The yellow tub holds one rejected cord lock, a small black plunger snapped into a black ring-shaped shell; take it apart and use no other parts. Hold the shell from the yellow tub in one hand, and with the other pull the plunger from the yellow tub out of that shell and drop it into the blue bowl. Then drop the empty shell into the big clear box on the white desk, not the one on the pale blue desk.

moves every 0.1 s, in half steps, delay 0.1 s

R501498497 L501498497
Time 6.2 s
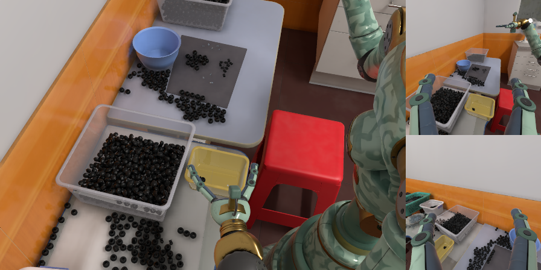C552 R539617450407507464464497593083t500451596i500549597e607660433 L511630335488507599599507512083t500550596i500451597e561671290

R501502497 L501502497
R502512499e498512501 L502512499e503506480
R502524499e498526501 L502524499e505518466
R501534497e496538501 L501536497e504528464
R501544497e497544499 L501546497e507534472
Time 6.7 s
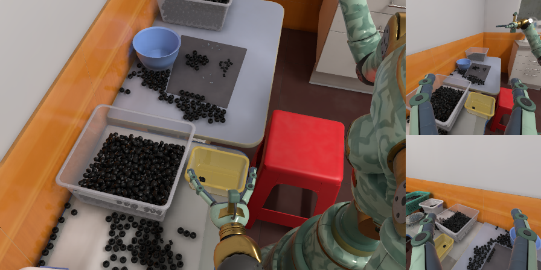C552 R538621450407507464464497593083t500451596i500549597e607663433 L511634335488507599599507512083t500550596i500451597e562673287

R502552499e499550492 L501554497e512536474
R502548499e498546494 L502548499e508536480
R501542497e497542499 L502542499e503536484
R501540497e498542501 L502540499e501536485
R504540499e498542501 L502540499e501536487
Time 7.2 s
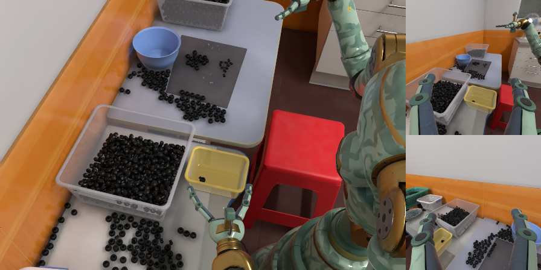C552 R538634450407507464464497593083t500450596i500549597e606675432 L511647335487507599599507512083t500550596i500451597e564682281

R504538499e496540501 L504538499e500536487
R502538499e496540501 L503538497e500536487
R502538499e496542501 L501540497e500536487
R501538497e496542501 L502540499e498536488
R501542497e496544500 L502542499e500536487
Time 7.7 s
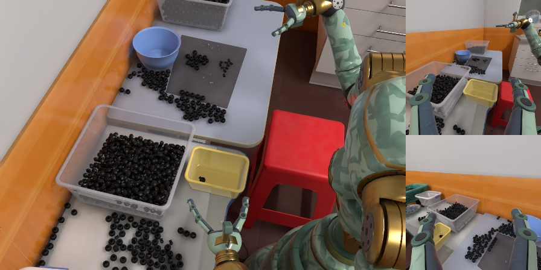C552 R538645450407507464464497593083t500450596i500549597e606686432 L511658335487507599599507512083t500550596i500451597e564692277

R502542499e496544500 L502540499e500536487
R502540499e496542500 L502540499e500536487
R502538499e496542501 L502540499e500534487
R504536499e494542502 L501536497e499532485
R504528499e494538507 L503528497e494530483
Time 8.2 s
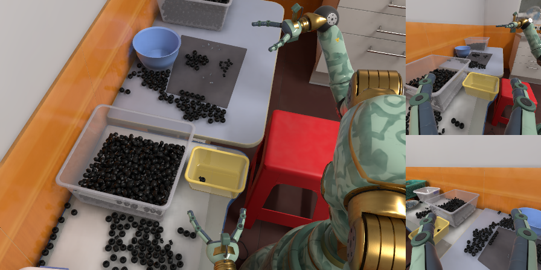C552 R538656450407507464464497593083t500450596i500549597e605698432 L511670335488507599599507512083t500550596i500451597e565701274

R504516499e495526508 L504516499e494518483
Le496504489
L502500499
hold
hold
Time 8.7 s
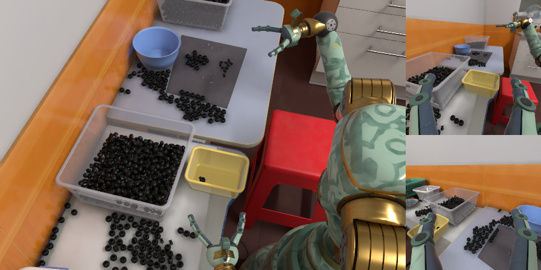C552 R539659450407507464464497593083t500450596i500549597e604704433 L511672335488507599599507512083t500550596i500451597e564705270

hold
E500496
E498476
E494445
E491416
E490402
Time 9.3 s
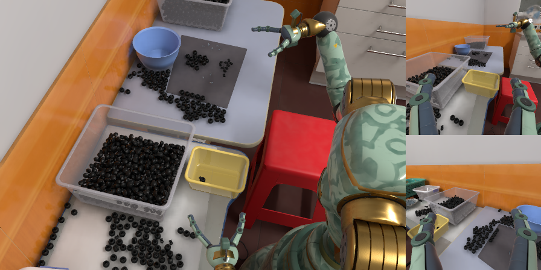C552 R539659450407507464464497593083t500450596i500549597e604704433 L511673335488507599599507512083t500550596i500451597e564705270

E491411
E494440
hold
hold
hold
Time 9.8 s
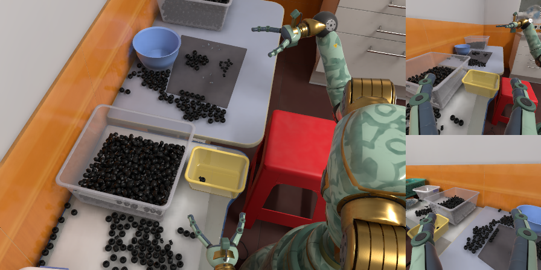C552 R539659450407507464464497593083t500450596i500549597e604704433 L511673335488507599599507512083t500550596i500451597e564705270

hold
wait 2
R489504485520498496500t500503500i500496500
R476508469542494491500t500512500i500488500
R463514455558490488500t500512500
R457518447568488486500t500510499i500490499
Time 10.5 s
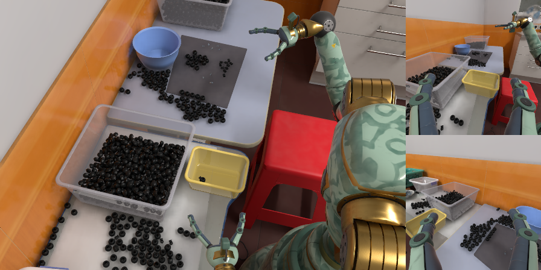C552 R536660446408515464462484591078t500455597i500544597e604702434 L511673335488507599599507512083t500550596i500451597e564705270

R457518440574482484500t500507500i500490500
R461518439573478482500t500505500i500496500
R462520436571472483500t500505500i500495500
R463522433568468481500t500505500i500496500
R463522429566464480500i500484498
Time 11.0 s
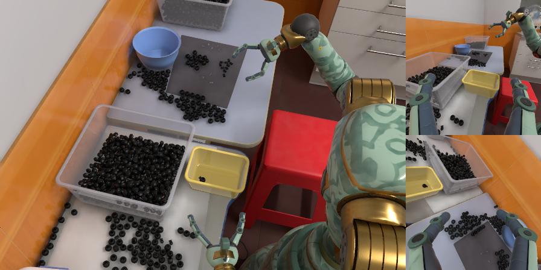C552 R526666433417547469445444562054t500467597i500532597e602691446 L511673335488507599599507512083t500550596i500451597e564705270

R467520429560462478500t500499500i500498500
R480516448543470484500t500501500
R490510467526480489500e495342528
R495508478518486492500e502312506
R496506480516488491500e490326487
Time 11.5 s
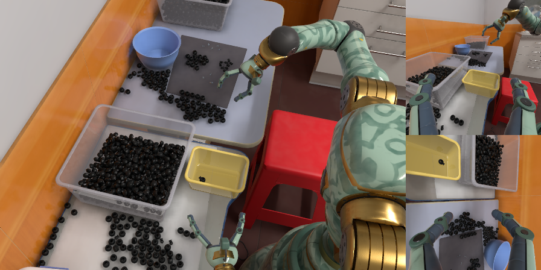C552 R518672416436574478424436507045t500471597i500527597e595656460 L511673335488507599599507512083t500550596i500451597e564705270

R493506479516486491500
R491506473517484493500
R489508465521478489500
R483516446533464481500
R478524424541450474500
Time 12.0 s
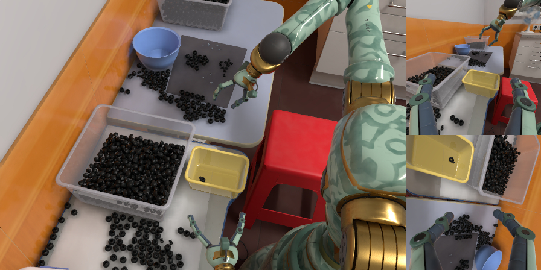C552 R515674410446582483419443485046t500472597i500528597e587622454 L511673335488507599599507512083t500550596i500451597e564705270

R477528412543444468500e363448424
R481536415539444468500e367500440
R484552428529452472500e380536454
R490562447520464481500e401554468
R495558474509482492500e437558490
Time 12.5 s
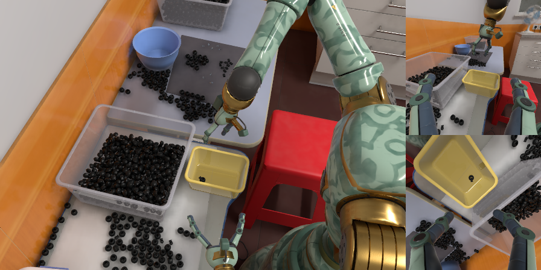C552 R510684389475597496428479434046t500472597i500528597e553613437 L511673334488507599599507512083t500550596i500451597e564705270

R499544494e468546503
R501522502500500500500
hold
hold
hold
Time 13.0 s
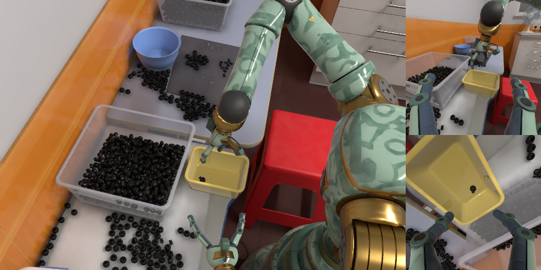C552 R509694386479598499433485427046t500472597i500528597e545622435 L511673334488507599599507512083t500550596i500451597e564705270

hold
R503498501
R503498503
hold
R503498501
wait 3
R501496506501502502500
R498492520503506503500
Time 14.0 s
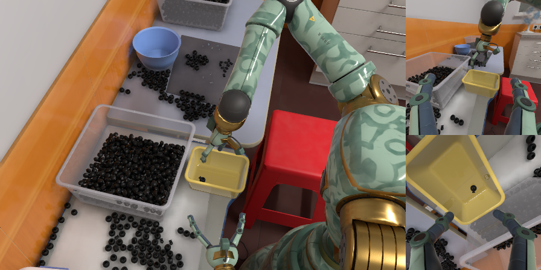C552 R509694386479598499433485427046t500472597i500528597e545621436 L511673334488507599599507512083t500550596i500451597e564705270

R496488537506510504500
R496482552509514505500e525488513
R496476567511518506500e536482517
R500470581512524508500e548476521
R505466592513528510500e557480526
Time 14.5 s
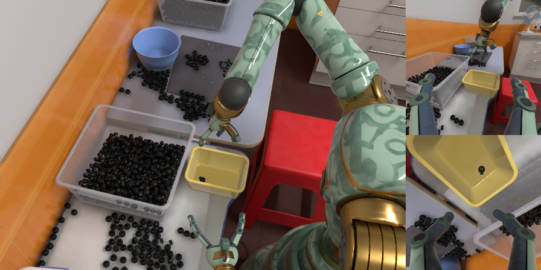C552 R508690397476597507426486434046t500472597i500528597e551619440 L511673334488507599599507512083t500550596i500451597e564705270

R511462597513532510500e565486529
R520462602510534509500e573492532
R529462603506536508500e581498531
R539468601503538507500e583508532
R548476592499538507500e585520531
